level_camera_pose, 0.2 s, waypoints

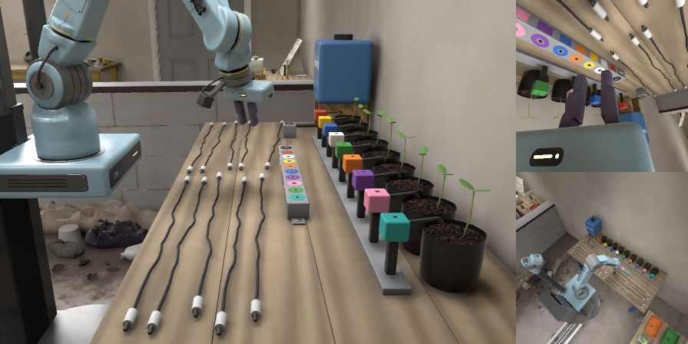R -31 204 996, 16 95 26, -84 -1 55, 19. Base. Camera 359, 0 31 95, 100 1 0
R492551499516595526416499555019 B500500500

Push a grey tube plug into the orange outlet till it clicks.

R496558502513593535407499536019
